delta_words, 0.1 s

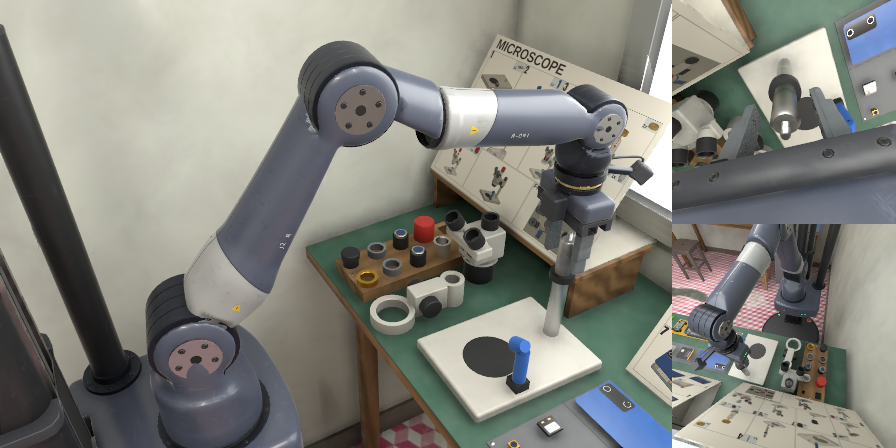R 311 579 725, 1 100 0, 28 0 -96, 54. Base. Camera 766, -3 57 82, 100 6 0

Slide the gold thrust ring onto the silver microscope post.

R left 20 up 13 near 1 ccw 1 B500500500
